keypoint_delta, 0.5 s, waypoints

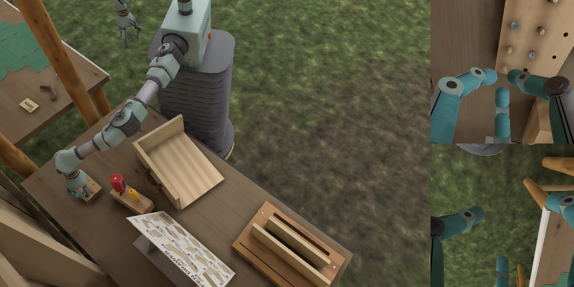R -439 1136 1355, 2 100 -1, -94 2 -34, 90, tips 0 -32 146, 54 32 147, -55 32 147. L -565 1306 522, 1 98 -18, -2 18 98, 16, tips 0 16 147, 14 -8 147, -14 -8 147. Base. Camera 2141, 2 86 52, 100 -2 0

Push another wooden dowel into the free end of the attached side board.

R500500500504500502496500499t500500500i500500501m500500500 L501501501498500498498500498i500499500m500499500 B500500500
